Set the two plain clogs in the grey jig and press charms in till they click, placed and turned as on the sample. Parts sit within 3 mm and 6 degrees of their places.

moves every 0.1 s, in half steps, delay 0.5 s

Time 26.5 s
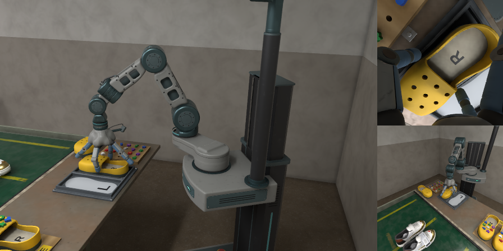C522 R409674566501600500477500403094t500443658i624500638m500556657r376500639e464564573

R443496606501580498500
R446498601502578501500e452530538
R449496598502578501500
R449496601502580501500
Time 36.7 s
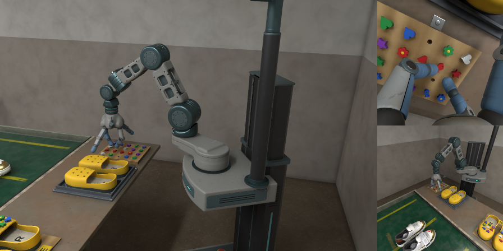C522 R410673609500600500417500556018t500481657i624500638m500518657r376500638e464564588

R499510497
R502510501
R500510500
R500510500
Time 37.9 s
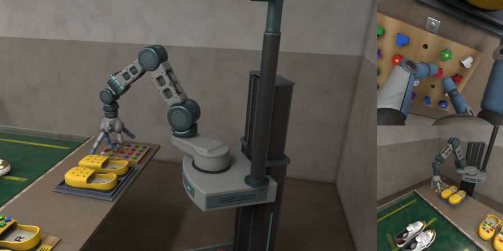C522 R410678608500600500422500562018t500481657i624500638m500519657r376500638e462566588

hold
hold
hold
Rm500501500
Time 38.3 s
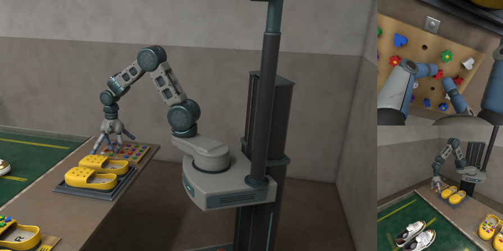C522 R410679608499600500422500562018t500481657i624500638m500518657r376500638e461566589

hold
R501500498
R501502498
R501504498t500499501
R501504498499500497500t500500501m500499500
Rt500504500m500496500
Rt500504500
Rt500505500m500496500
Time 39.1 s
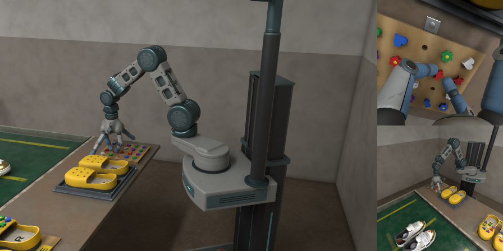C522 R410679608500600500422500562019t500481657i624500638m500519657r376500638e461566588

Rt500504500m500496500
Rm500498500
Rt500501499i498500502m500498499r501500501
R500504500i496500504r502500502
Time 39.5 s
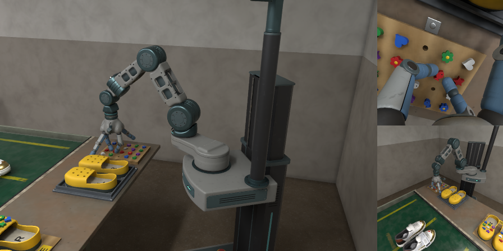C522 R410679608501600500422501562015t500483657i624500638m500518657r376500638e460566588

R500502500i495500504r503500503
R500500500i498500502
Ri498500501m500498499r502500502
Ri497500502
hold
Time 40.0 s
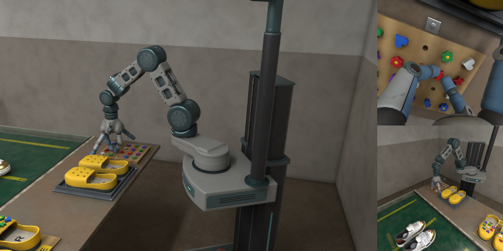C522 R410679608501600500422500562010t500486657i624500638m500516657r376500638e460566588

hold
R501498498
hold
R501498498
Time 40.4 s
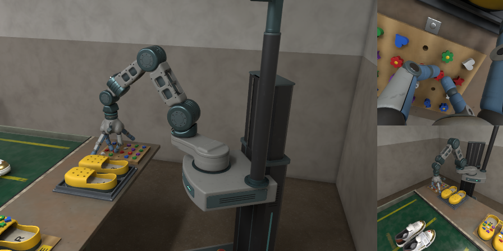C522 R410679608501600500422501562010t500486657i620500641m500516657r379500641e460566588

hold
R500496500
R500494500
R500492500
R500492500
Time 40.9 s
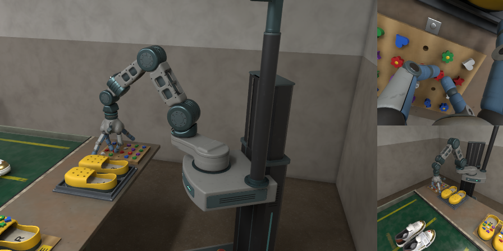C522 R410679608501600500422501562010t500486657i617500643m500516657r379500641e461566588

R500480500
R500460500
R494436484500498500500
R486416462500494500500
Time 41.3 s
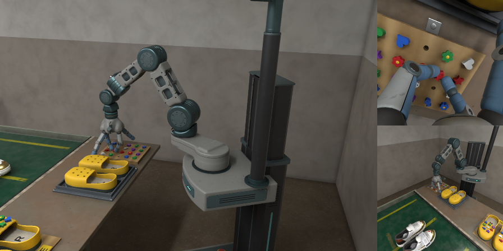C522 R410678608501600500422501562010t500486657i617500643m500516657r379500641e461566588

R474428426500490500500
R461464391500486500500
R452492369500482500500
R449500362500480500500
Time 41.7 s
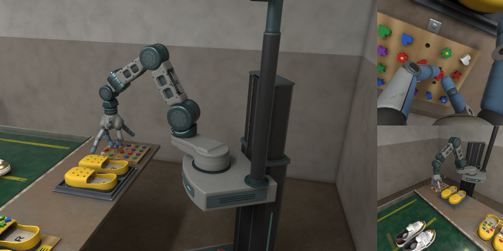C522 R410672608501600500422501562010t500486657i617500644m500516657r379500641e463564587

R450500363500480500500
R452502364498480499500
R453502367498482499500
R457502375500484500500
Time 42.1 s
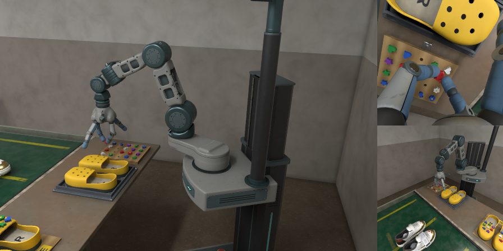C522 R402660586500600500416500554010t500486657i617500644m500516657r379500641e465561575

R466512404499488502500
R482526448
R494526484e485512497
hold
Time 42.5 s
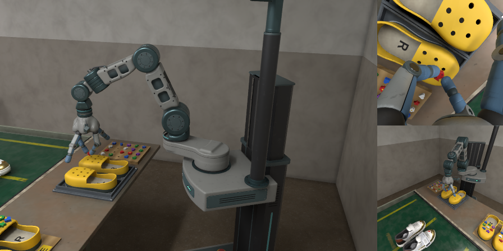C522 R393660561501600500410501543010t500486657i617500644m500516657r379500641e458562565

R500502500
hold
hold
hold
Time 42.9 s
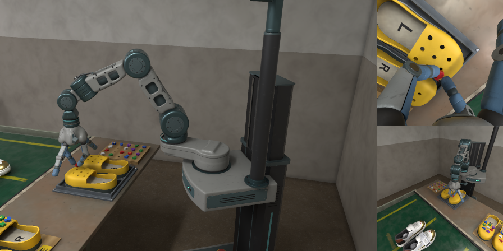C522 R387664544501600500407501537010t500486657i617500644m500516657r379500641e451565555

hold
R500504500500502500500
R500506500
R500506500
R500506500
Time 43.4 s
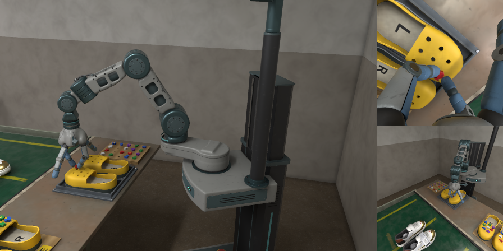C522 R387664544500600500407500537010t500486657i617500644m500516657r379500641e450566555

R500506500
R500504500t500501500m500499500
Rt500499500m500501500
R500496500t500498500m500502500
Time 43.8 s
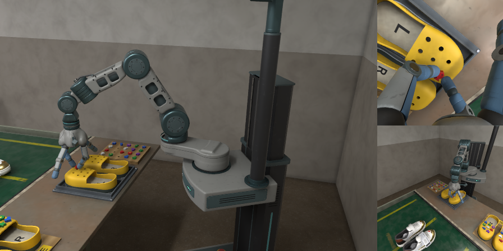C522 R387665544500600500407500538010t500486657i617500644m500516657r379500641e450566555

R500492500500498500500t500499500m500501500
R500488500500486500500t500496500i501500499m500503500r499500499
R499488502500474500500t500496500i504500497r498500498
R499492502500480500500i505500496r497500497
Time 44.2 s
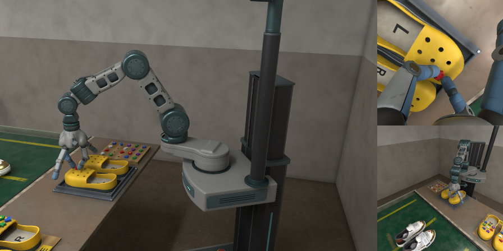C522 R387666544500600500407500537011t500486657i617500644m500516657r379500641e449566555

R500498500500492500500i505500496
hold
Ri502500498r499500499
hold
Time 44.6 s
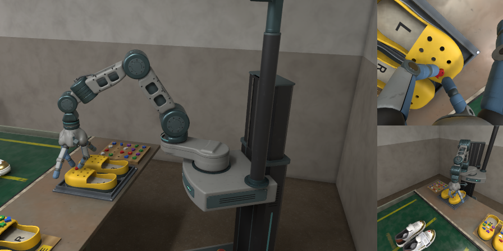C522 R387664544500600500405500531016t500483657i618500643m500518657r379500641e450566555

R498500499500508500500i501500499
R498500499500514500500t500505500m500495500
hold
Rm500495500
Rt500505500m500495500
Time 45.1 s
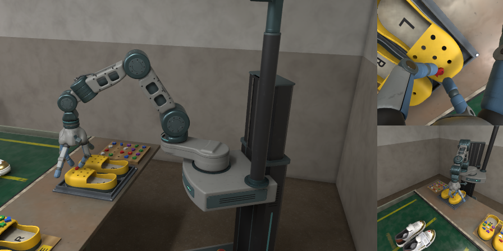C522 R387664544500600500403500525020t500481657i623500639m500519657r377500639e450566555

Rt500505500m500495500
Rt500505500m500495500
Rt500505500m500495500
Rt500505500m500495500
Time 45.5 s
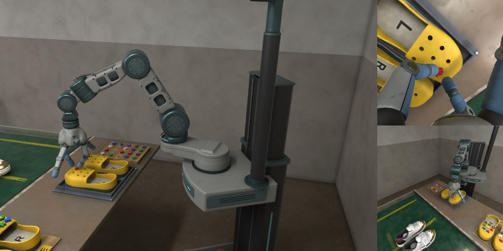C522 R387664544500600500405500531013t500484657i624500638m500516657r376500639e450566555

Rt500502499m500497498
R500502500t500506497i497500503m500491495r502500502
R500506500t500504498i495500504m500493497r504500504
R500506500i494500505m500494498r505500504
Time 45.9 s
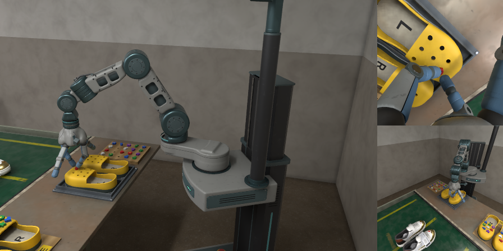C522 R387664544500600500405500531001t500490657i624500638m500510658r376500639e450566555

R500504500i493500505r504500504
R500502500500490500500r503500503
R500502500500480500500t500503498i496500503m500495497r504500503
R500502500500484500500t500506497m500490495r502500502
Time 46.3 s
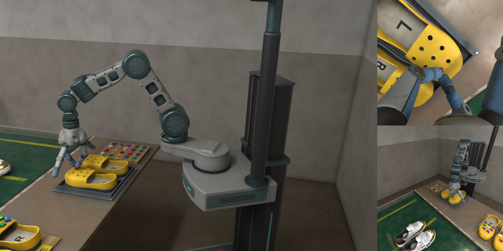C522 R387664544500600500405500531000t500493657i623500638m500508657r377500639e450566555

R500500500t500509495i497500503m500487492r504500503
R500496500i494500504r506500504
R500492500i494500504
R500492500t500503497i499500500m500493495r501500500
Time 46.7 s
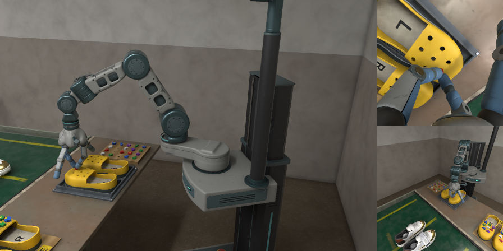C522 R387665544500600500404500528000t500493658i616500644m500508658r382500643e449566555

Rt500494499i509500494m500504498r492500494
Rt500488500i514500490m500511500r487500490
Rt500489501i512500491m500512501
hold
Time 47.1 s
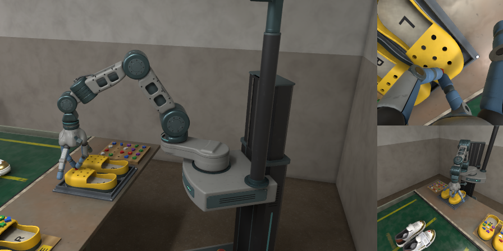C522 R387665544500600500402500521000t500493657i611500648m500507657r388500648e450566555

hold
Rt500499500
Rr499500499
hold
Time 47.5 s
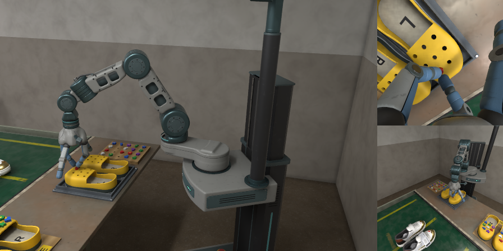C522 R387664544500600500402500521008t500485657i620500642m500513656r380500642e450566555

hold
Rt500505500m500495500
hold
Rt500505500m500495500
Rt500505500m500495500
Rt500505500m500495500
Rt500505500m500495500
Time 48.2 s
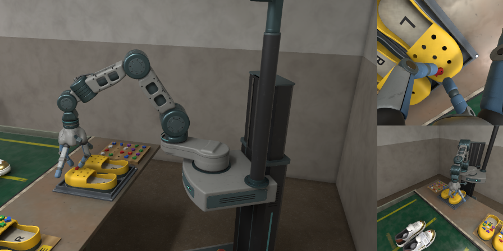C522 R387664544500600500402500522020t500481657i624500639m500520658r376500638e450566555

Rt500505500m500495500
Rt500505500m500495500
R500502500500502500500t500503499m500496498
R501506498500504500500t500506497i498500502m500490495r503500502
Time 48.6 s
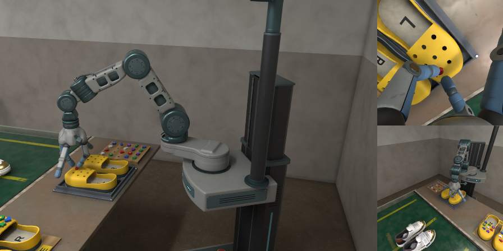C522 R387664544500600500402500522009t500486658i624500639m500514658r376500638e450566555

R501512498500504500500t500504498i495500504m500493497r505500504
R500514500i495500505r506500505
R500514500i495500504r506500505
R502520501t500507497i495500504m500490495r506500505
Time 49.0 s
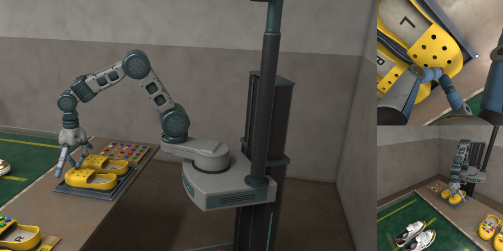C522 R387664544500600500402500522000t500492658i624500639m500509658r376500638e450566555

R502522501t500509495i494500505m500487492r507500505
Ri493500505r507500505
Ri493500505r507500505
Rm500487493r507500505
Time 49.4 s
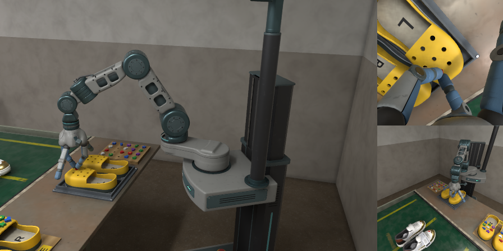C522 R387665544500600500403500524000t500493658i620500642m500508658r380500642e449566555

Ri494500504r507500504
hold
Ri496500503r504500502
Rr505500503
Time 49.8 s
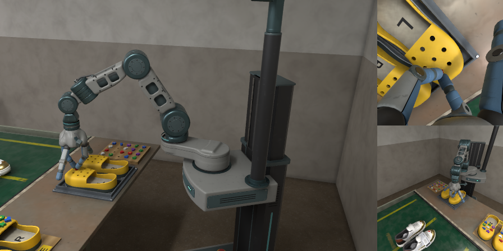C522 R387666544499600499403500524000t500494657i614500647m500508657r388500647e449566555

hold
Ri503500498r504500502
hold
hold
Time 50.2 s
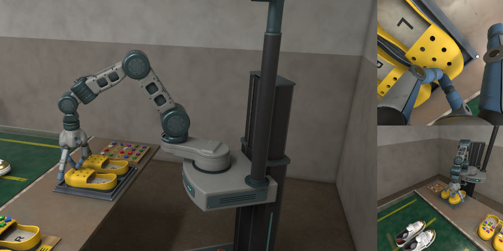C522 R387666544499600499403500524000t500494657i607500651m500508657r396500653e449566555

R500502500
R500486507i502500499r501500500
R508476536501492498500t500502498i505500496m500493496r494500497
R515474572500484500500t500492500i510500493m500505499r485500491
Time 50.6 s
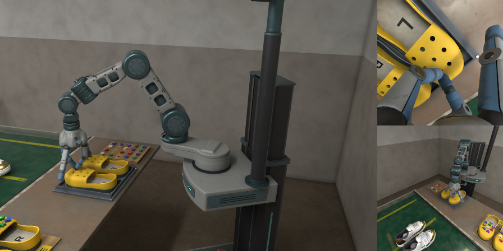C522 R387666544499600499403499524000t500494657i605500653m500508657r400500655e449566555

R520484601500478500500t500485500i508500494m500513500r479500486
R523496620500472500500i512500490m500514501r482500487
R526500626500468500500m500511501r488500491
R526502629500466500500i505500495
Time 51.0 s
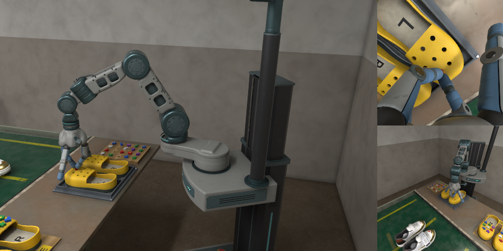C522 R387664545500600500403500523000t500494657i609500651m500508657r402500656e451565557

R525500628500464500500i503500497r496500496
R525502628500464500500r497500498e517508566
R526504626503466499500i501500499e515510565
R524510621503470499500
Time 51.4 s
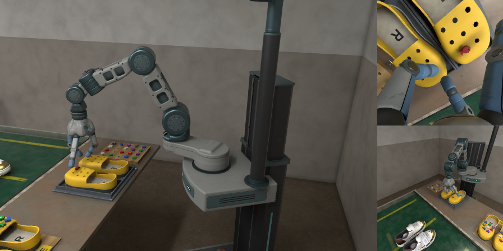C522 R391661563500600500400500508016t500481657i618500644m500517657r384500644e455564565

R518540590500476500500
R512570555500484500500
R504570524502492501500
R501550506
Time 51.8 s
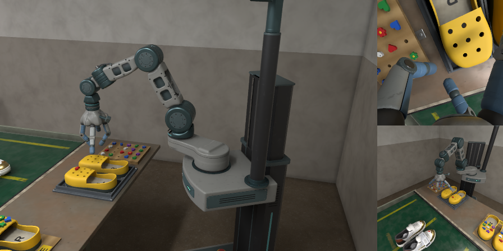C522 R396661591500600499402500482024t500478657i624500638m500522658r377500639e460564579

R501524498
hold
R498500499
hold
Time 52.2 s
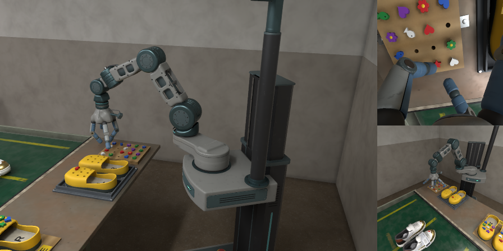C522 R400669611501600499406500465025t500478657i624500638m500522658r376500638e459568590

R500502500
R501508498
R502514497
R501516498
